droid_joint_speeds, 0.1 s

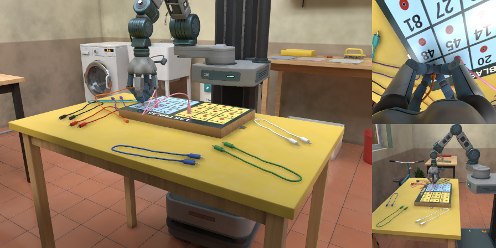R joints 75 -75 29 116 0 35 -16, 460 -161 64, 1 0 -100, 96 27 1, 7, tips 0 -11 153, 9 0 152, 0 15 155, -17 0 156. Torso joints 573. Base. Camera 1471 548 349, -85 -44 -31, -46 89 -1

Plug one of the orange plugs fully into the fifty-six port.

[-0.01, 0.00, -0.01, 0.00, 0.00, 0.01, 0.01, 1.00, 0.000, 0.075, -0.045, -0.103, 0.000, -0.071, 0.000, -0.105, -0.071, 0.102, 0.000, -0.078, 0.000, 0.000, 0.000, 0.00]
